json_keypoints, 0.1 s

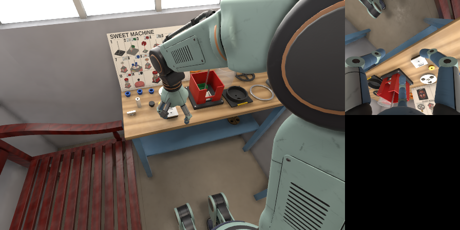R 420 63 148, 0 -14 -99, 92 39 -5, 85, tips 0 -50 147, 43 25 146, -44 25 146. Base. Camera 63 189 619, 59 -17 -79, -28 -96 0
{"arm": {"points": [420.2, 79.9, 266.6, 372.1, 42.7, 150.6, 468.4, 83.0, 144.9], "thumb": [0.0, -50.3, 146.6], "index": [43.1, 25.3, 146.2], "middle": [-43.9, 25.2, 146.4]}, "base": [0.0, 0.0, 0.000]}

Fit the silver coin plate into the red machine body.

{"arm": {"points": [460.5, 73.1, 243.1, 409.5, 47.2, 125.3, 510.8, 74.9, 122.2], "thumb": [0.0, -50.5, 146.6], "index": [43.4, 25.6, 146.2], "middle": [-44.1, 25.4, 146.4]}, "base": [-0.1, 0.0, 0.000]}
